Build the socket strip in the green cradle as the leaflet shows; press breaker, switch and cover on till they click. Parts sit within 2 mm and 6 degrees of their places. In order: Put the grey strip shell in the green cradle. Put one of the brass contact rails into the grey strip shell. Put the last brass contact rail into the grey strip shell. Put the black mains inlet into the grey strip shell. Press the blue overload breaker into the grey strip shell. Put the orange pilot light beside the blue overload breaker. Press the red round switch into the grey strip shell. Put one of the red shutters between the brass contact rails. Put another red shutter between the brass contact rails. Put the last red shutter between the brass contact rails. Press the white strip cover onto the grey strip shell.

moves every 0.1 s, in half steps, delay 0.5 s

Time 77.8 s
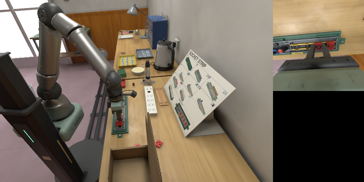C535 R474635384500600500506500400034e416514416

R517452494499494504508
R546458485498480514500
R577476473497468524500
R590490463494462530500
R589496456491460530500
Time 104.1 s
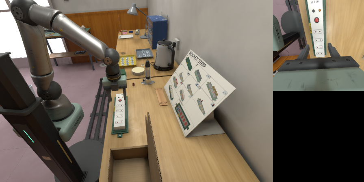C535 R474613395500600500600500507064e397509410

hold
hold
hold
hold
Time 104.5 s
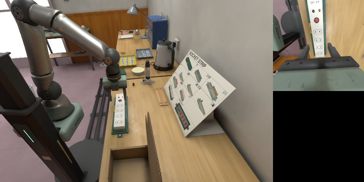C535 R474613396500600500600500507064e397509410

hold
hold
hold
hold
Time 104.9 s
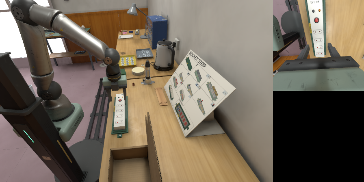C535 R474613396500600500600500507064e397509410

done
